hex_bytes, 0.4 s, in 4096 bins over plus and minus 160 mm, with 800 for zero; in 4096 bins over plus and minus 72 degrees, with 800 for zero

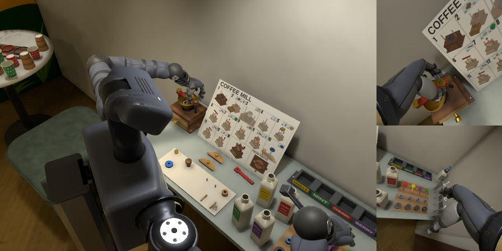R 336 799 385, 0 100 0, 91 0 41, 96, tips 15 -12 123, 21 106 124, 4 106 125, -13 107 122, -28 104 102. L 24 971 1181, 0 100 0, -80 0 -60, 27, tips 15 -26 124, 23 -68 125, 6 -68 125, -10 -39 64, -22 -39 59. Base. Camera 1939, -1 70 72, 100 1 0

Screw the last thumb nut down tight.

8008008008008008000008008008008008008008008008008008008008008008007FC7F38048008013BBB7F8008008008008008008008008008017F8810800800800800800800
